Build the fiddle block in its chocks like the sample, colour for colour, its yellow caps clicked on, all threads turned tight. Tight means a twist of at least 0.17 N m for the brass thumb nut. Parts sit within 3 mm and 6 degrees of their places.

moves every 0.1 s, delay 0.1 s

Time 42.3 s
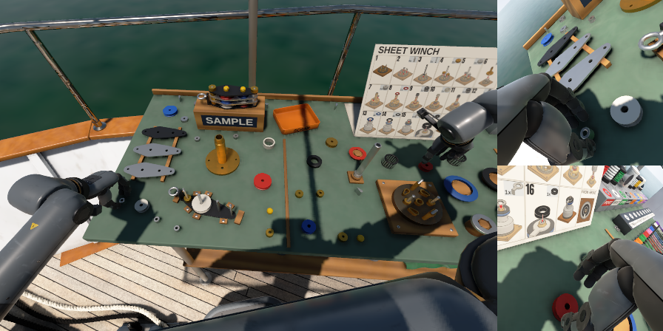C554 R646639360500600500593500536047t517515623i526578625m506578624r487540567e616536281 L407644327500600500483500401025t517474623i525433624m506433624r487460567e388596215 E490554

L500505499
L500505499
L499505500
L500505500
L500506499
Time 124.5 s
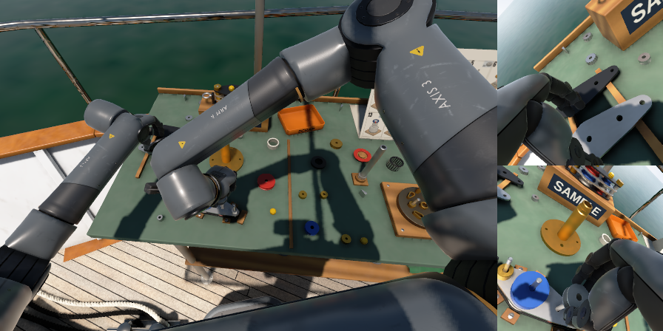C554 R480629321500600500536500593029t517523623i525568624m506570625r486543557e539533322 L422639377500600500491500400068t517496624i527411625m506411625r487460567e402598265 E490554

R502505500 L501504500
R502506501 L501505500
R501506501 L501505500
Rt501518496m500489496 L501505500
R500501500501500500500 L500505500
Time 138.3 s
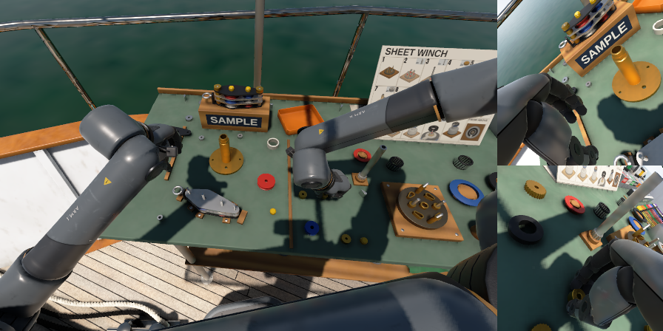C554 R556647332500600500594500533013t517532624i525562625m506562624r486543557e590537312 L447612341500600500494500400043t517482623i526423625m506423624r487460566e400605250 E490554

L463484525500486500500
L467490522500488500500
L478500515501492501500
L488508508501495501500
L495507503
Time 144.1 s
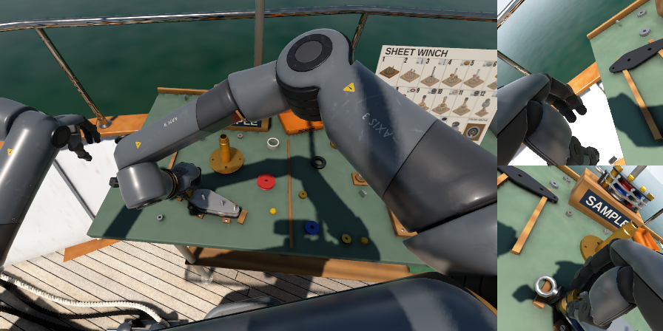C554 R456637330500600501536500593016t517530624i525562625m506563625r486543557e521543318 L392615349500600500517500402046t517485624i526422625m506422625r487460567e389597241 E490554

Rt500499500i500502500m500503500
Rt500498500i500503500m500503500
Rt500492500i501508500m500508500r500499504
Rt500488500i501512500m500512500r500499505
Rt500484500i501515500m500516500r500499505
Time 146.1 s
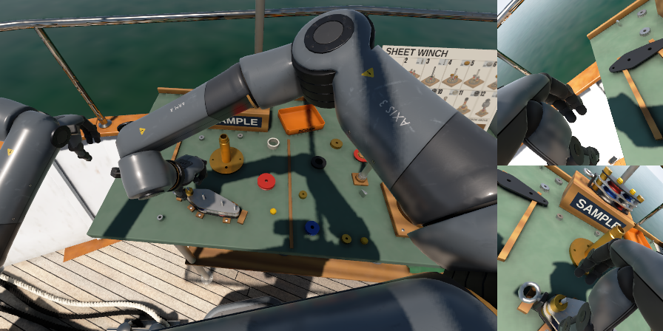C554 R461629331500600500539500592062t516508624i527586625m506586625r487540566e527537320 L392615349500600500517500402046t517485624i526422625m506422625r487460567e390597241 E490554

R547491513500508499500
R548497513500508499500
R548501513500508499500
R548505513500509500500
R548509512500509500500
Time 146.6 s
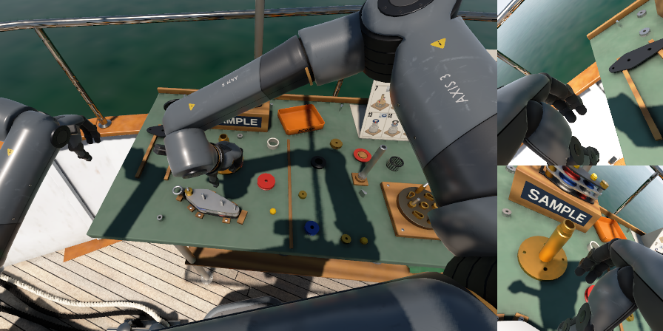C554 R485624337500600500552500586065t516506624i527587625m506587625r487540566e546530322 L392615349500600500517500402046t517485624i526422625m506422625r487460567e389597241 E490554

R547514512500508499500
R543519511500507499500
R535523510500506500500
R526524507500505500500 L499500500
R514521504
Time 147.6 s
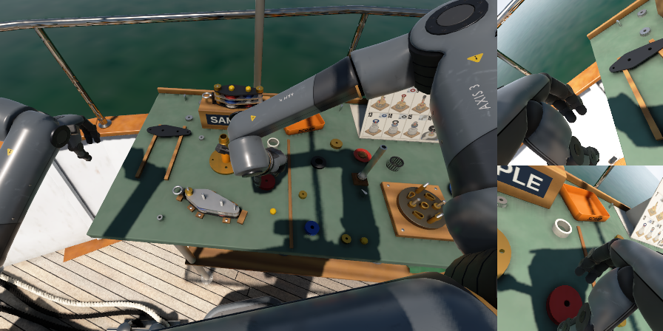C554 R513639344500600500565500576065t516506624i527587625m506587625r487540566e564535322 L391615349500600500517500402046t517485624i526422625m506422625r487460567e389597241 E490554

hold
R499503500
R499508499
R500512500
R500514500
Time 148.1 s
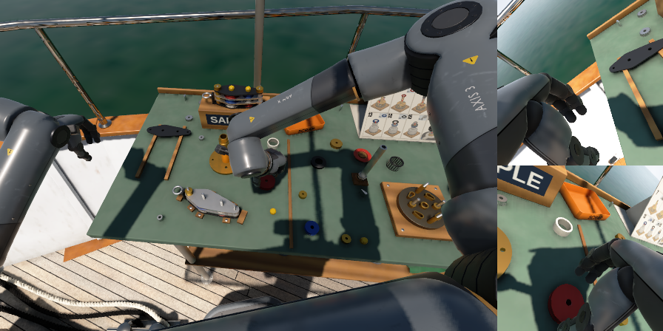C554 R513641344500600500566500576065t516506624i527587625m506587625r487540566e563536323 L391615349500600500517500402046t517485624i526422625m506422625r487460567e389597242 E490554

R500513500
R500511500
R500506500
R500503500
hold
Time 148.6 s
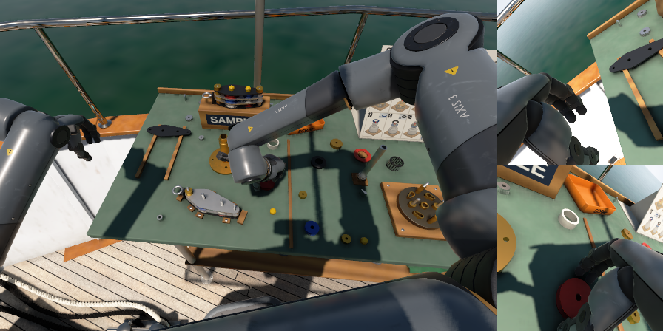C554 R513647344500600500565500576065t516506624i527587625m506587625r487540566e561540323 L391615349500600500517500402046t517485624i526422625m506422625r487460567e389597241 E490554

hold
hold
Rt500503500i500497500m500495500
hold
Rt500503500m500495500
Rt500503500i500497500m500495500
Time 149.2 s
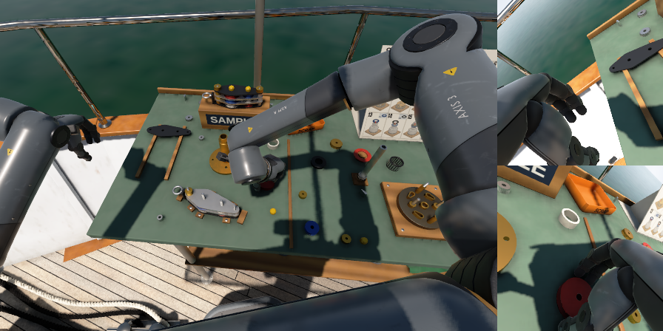C554 R513647344500600500565500576058t516509624i527584625m506583625r487540566e561541323 L391615349500600500517500402046t517485624i526422625m506422625r487460567e389597241 E490554

Rt500503500i500497500m500495500
Rt500503500i500497500m500495500
Rt500504500i500496500m500498500
Rt500499500i500495500m500500499
Ri500495500
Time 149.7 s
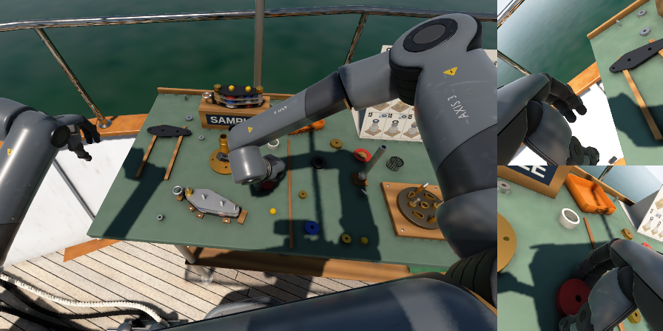C554 R513647344500600500565500576052t517511624i527580625m506579625r487540566e561541323 L391615349500600500517500402046t517485624i526422625m506422625r487460567e389597241 E490554

Ri499494500
Rt501505499i500498499m500498500
Rt501514499i500496499m500495500r500500498
Rt502521498i500493499m500492499r500500497
Rt501519498i499491499m500492498r500500497
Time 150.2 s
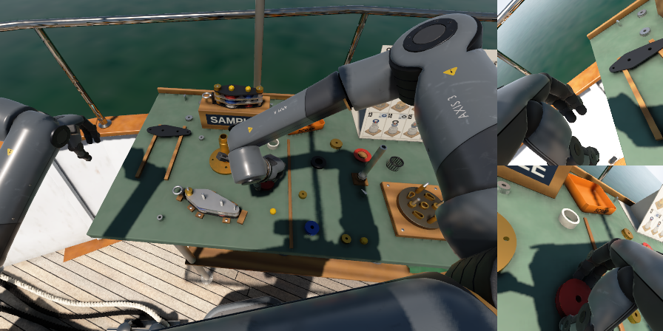C554 R513647344500600500565500576049t517512624i526577625m506578624r487540565e561541323 L391615349500600500517500402046t517485624i526422625m506422625r487460567e389597241 E490554

R500495500t501519497i499488498m500489497r500500497
R500487500m500489498r500500497
R496476498500499500500r500500497
R490465495500497500500t501520497m500490498r500500497
R479461491500495499500
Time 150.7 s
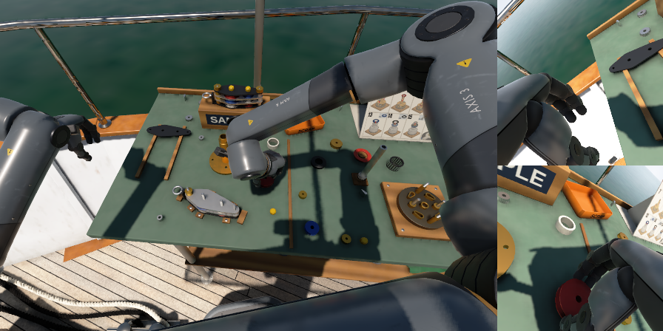C554 R510638343500600500564500577048t516512623i526576625m506577625r487540560e562535322 L391615349500600500517500402046t517485624i526422625m506422625r487460567e389597241 E490554

R467465486499493499500i499490499r500501498
R457472482499491500500
R453480480500490500500
R451488480500489500500i499490498r500501498
R450495479500489500500
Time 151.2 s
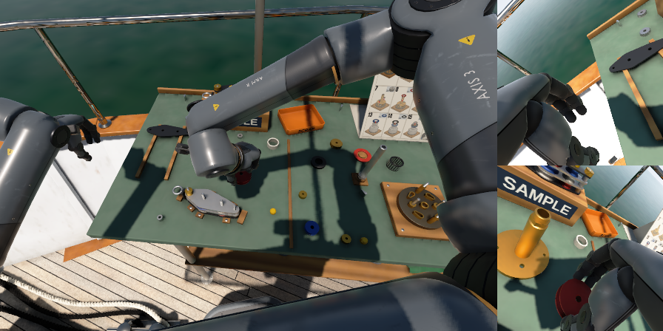C554 R491625336501600500552500585048t516512623i526576625m506577625r487541558e553529322 L391615349500600500517500402046t517485624i526422625m506422625r487460567e389597241 E490554

R451498479500489500500
R453498480500490500500
R464501485500492501500
R479509491
R492512497500498501500
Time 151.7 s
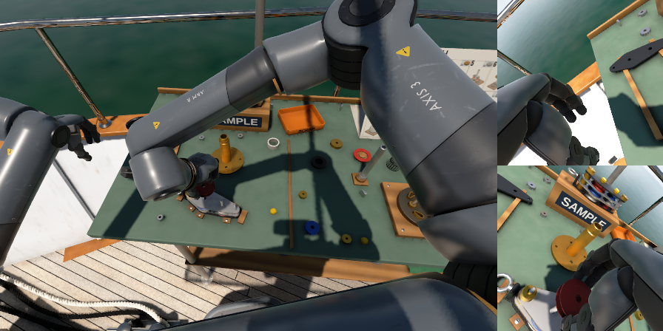C554 R468624326501600500537500593048t516512623i526576625m506577625r487542556e534532321 L392615349500600500517500402046t517485624i526422625m506422625r487460567e390597242 E490554

Rt503520497r500501500
hold
hold
hold
R500505500
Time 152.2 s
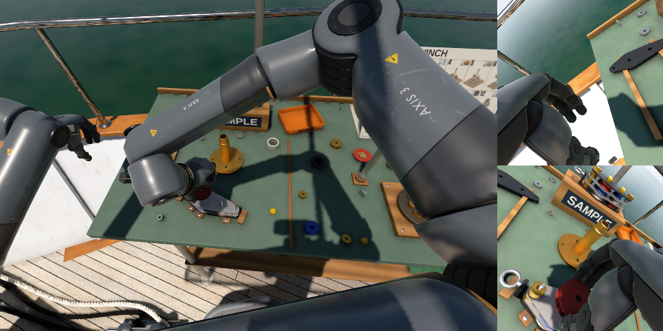C554 R467627326500600500536500593048t517512623i526576625m506577625r486543556e531534321 L391615349500600500517500402046t517485624i526422625m506422625r487460567e389597241 E490554

R501510500
R502510501
R502507502
R501506501
R500505499
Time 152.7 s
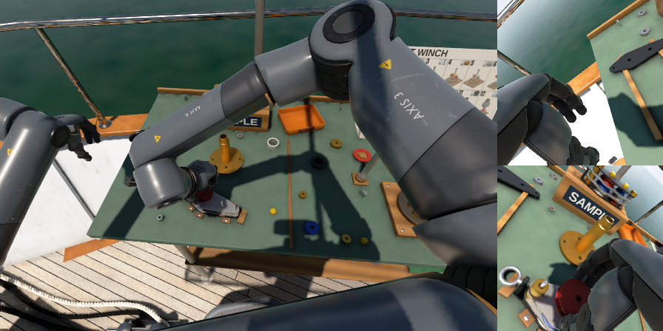C554 R468631326500600500536500593048t517512623i526576625m506577625r486543556e531536321 L391615349500600500517500402046t517485624i526422625m506422625r487460567e389597241 E490554

R500504500
Rt501520497
R501500500
hold
R501500500
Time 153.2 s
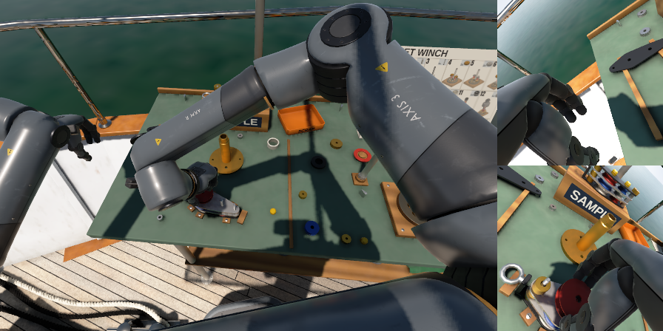C554 R468632326500600500536500593048t517512623i526576625m506576624r486543556e530537321 L391615349500600500517500402046t517485624i526422625m506422625r487460567e389597241 E490554

R500505500
R500511500
R500512500
R500510500
R500505500
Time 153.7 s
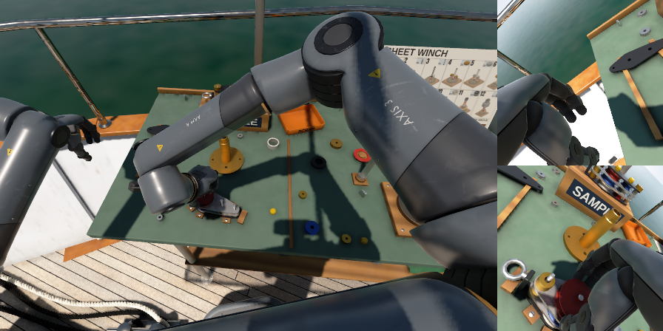C554 R468637326500600500536500593048t517512623i526576625m506576624r486543556e529540321 L391615349500600500517500402046t517485624i526422625m506422625r487460567e389597241 E490554

hold
R500500500
hold
Rt500515499i500493499m500492498
Rt500505500i500498500m500497500
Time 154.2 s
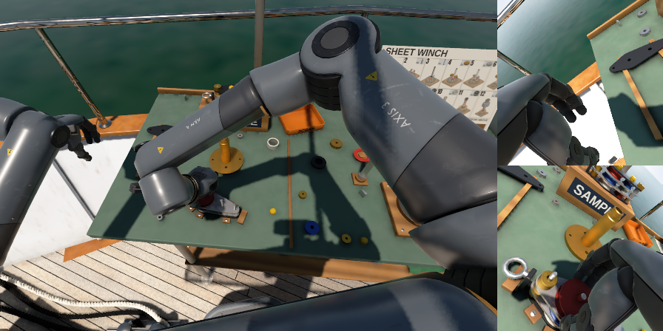C554 R467637326500600500536500593048t517512623i526576625m506576624r486543556e529540321 L391615349500600500517500402046t517485624i526422625m506422625r487460567e389597241 E490554

Rt500499500i500501500m500501500
hold
Rt500499500i500502500m500502500
Rt500498500i500502500m500502500
Rt500495500i501507500m500508500r500499502
Rt500494500i501509500m500509500r500499505
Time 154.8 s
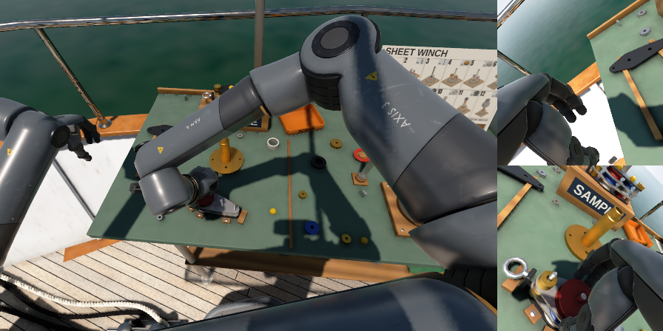C554 R467637326500600500536500593055t516508623i526579625m506580625r486543556e529540321 L391615349500600500517500402046t517485624i526422625m506422625r487460567e389597241 E490554

Rt500498500r500499505
Rr500499505
Rr500499505
Rr500499504
Rt500501500r500499503
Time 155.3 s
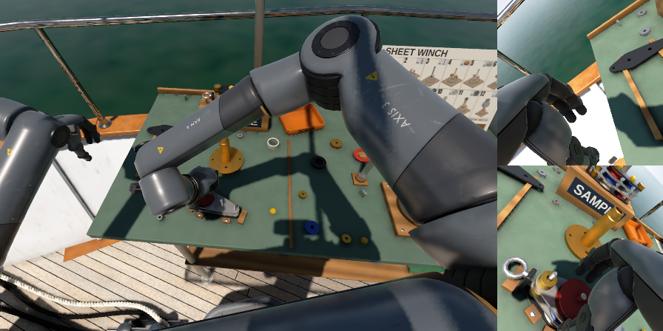C554 R467637326500600500536500593066t516505623i527587625m506588625r487541564e529540321 L391615349500600500517500402046t517485624i526422625m506422625r487460567e389597241 E490554

hold
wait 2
R501498500
R501490500
R499481499500499500500t500503500i500498500m500497500
R494472497500497500500t500509500i499492500m500492500
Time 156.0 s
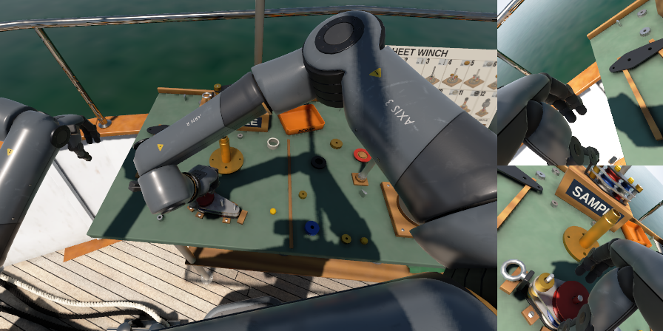C554 R468634326500600500536500593065t517506623i527587625m506588625r487540566e529539321 L391615349500600500517500402046t517485624i526422625m506422625r487460567e389597241 E490554

R488469494500494500500t500512500i499489500m500488500
R477479489500489500500t500512500i499488500m500488500
R468492486500484500500t500510500i499488500m500488500
R464499484500482500500t500509500i499494500m500495500
R464501484500482500500t500502500i500495500m500495500
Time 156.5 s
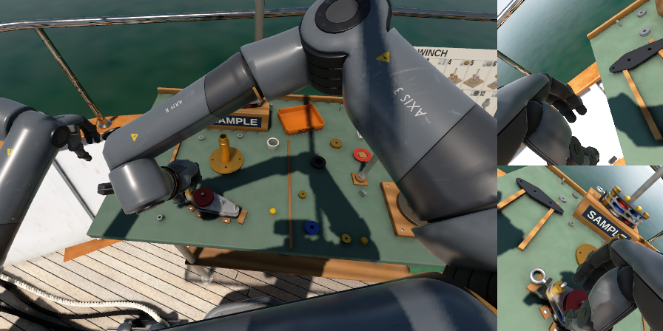C554 R456624321500600500517500599033t517521624i526571625m506571625r487540566e526533319 L391615349500600500517500402046t517485624i526422625m506422625r487460567e389597242 E490554

R465507483500483500500t500503500
R467514484500483500500t500501499i500497499m500498499
R472526486500486501500t501508499i500495499m500496499r500500498
R479534490500489501500t500501500i500499500m500499500r500501500
R488531494500494501500t500504500i500498500m500497500r500500499
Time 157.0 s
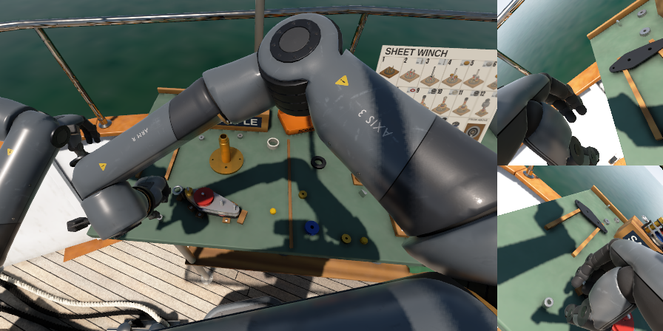C554 R439632313501600500488500599021t517528623i525565624m506566624r487540566e515537314 L391615349500600500517500402046t517485624i526422625m506422625r487460567e389597242 E490554

R495523498t500498501i500502501m500502501r500500501
R500512500500499500500i500502500m500502500
hold
hold
R500500500
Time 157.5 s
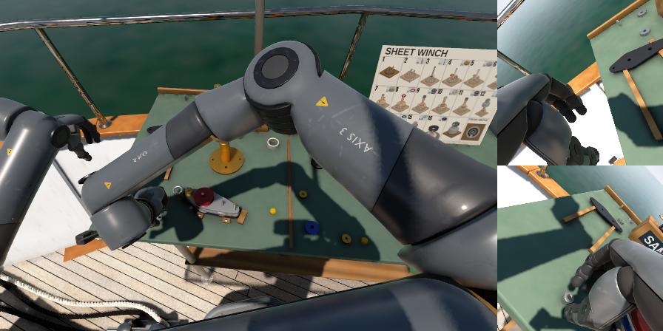C554 R437641313501600500484500599024t517527624i525567624m506568624r487540566e511544312 L391615349500600500517500402046t517485624i526422625m506422625r487460567e389597242 E490554

hold
R499504502
R498508504
R499512504
R499513502500500501500
R500511501
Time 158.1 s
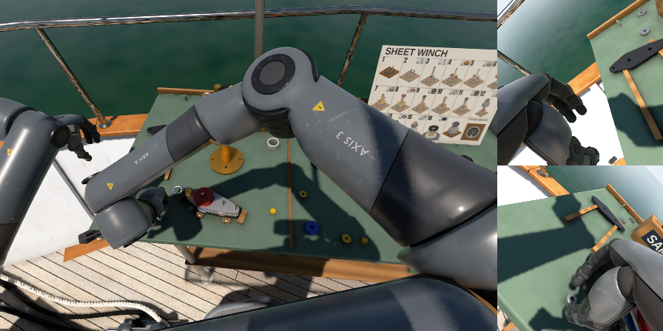C554 R437644314501600500484500599024t517527624i525567624m506568624r487540566e510546312 L391615349500600500517500402046t517485624i526422625m506422625r487460567e389597241 E490554

R500507500
hold
R500501500
hold
hold
Rt500504500i500498500m500498500
